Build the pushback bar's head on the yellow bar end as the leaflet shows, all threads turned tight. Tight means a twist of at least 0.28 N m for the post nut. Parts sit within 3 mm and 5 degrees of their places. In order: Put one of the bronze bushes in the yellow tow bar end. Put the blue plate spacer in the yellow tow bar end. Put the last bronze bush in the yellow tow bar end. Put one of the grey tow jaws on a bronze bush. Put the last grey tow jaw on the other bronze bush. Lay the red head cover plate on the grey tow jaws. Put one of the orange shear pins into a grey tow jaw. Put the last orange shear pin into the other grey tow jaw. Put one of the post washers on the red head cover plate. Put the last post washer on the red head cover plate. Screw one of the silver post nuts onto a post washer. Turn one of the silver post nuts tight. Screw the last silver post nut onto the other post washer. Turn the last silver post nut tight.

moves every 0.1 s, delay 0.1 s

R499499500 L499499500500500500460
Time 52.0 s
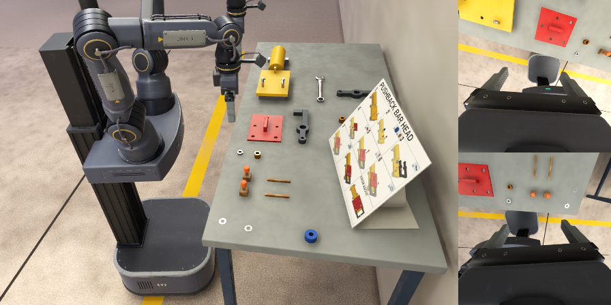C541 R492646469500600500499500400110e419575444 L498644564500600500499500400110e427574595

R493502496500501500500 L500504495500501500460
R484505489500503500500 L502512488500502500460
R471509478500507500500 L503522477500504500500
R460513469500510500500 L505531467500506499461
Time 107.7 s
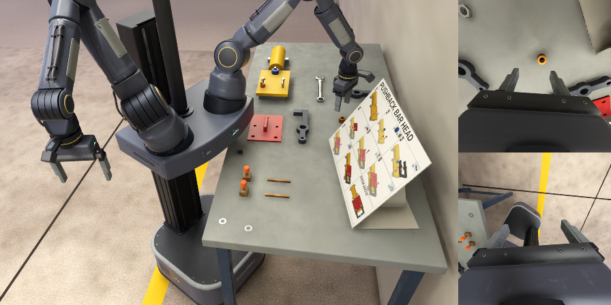C541 R395660414500600500400500499110e395563483 L600706551499600500431500427065e555584546

hold
hold
hold
hold
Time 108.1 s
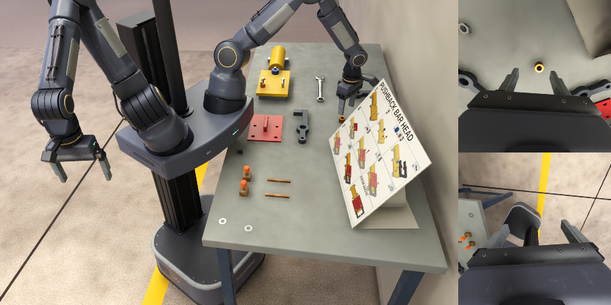C541 R395660414500600500400500499110e395563483 L602707548500600500429500430065e556585545

hold
L499499502
hold
hold
hold
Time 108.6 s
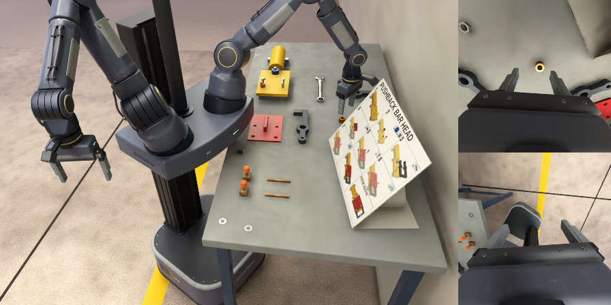C541 R395660414500600500400500499110e395563483 L602707548500600500429500430065e556585545

L499509500
L499519500
L499524500
L499524500
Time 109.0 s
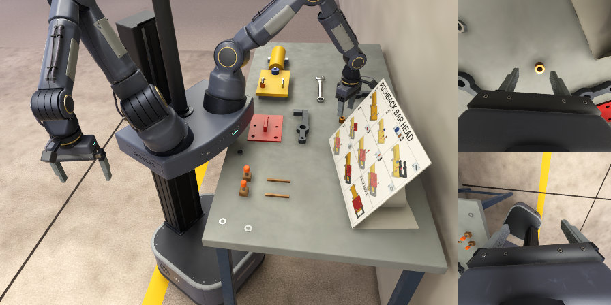C541 R395660414500600500400500499110e395563483 L602711548500600500429500430065e558587545

L499518500
L499511500e505508497
Le502503497
hold
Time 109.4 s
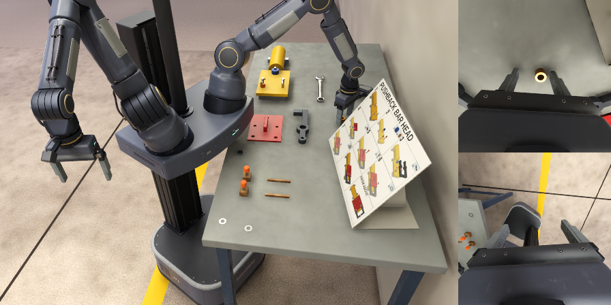C541 R395660414500600500400500499110e395564483 L602719548500600500429500430065e563593544

L499499501
hold
L499499500500500500460
L500499500500500500460
L500499500500500500460
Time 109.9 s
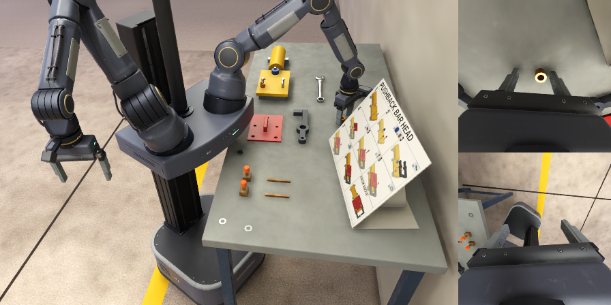C541 R395660414500600500400500499110e395563483 L602719548500600500429500430065e563593544

L499500501
L499500500500500500460
L499499500500500500460
L499499500500500500466
